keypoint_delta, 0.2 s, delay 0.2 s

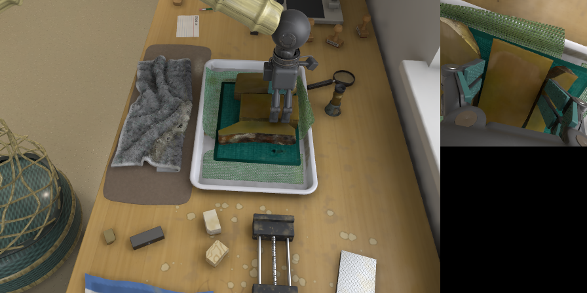R 158 747 742, 0 100 -2, -5 -2 -100, 99. Camera 799, 0 78 63, 100 0 0

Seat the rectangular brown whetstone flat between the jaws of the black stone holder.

R500502501
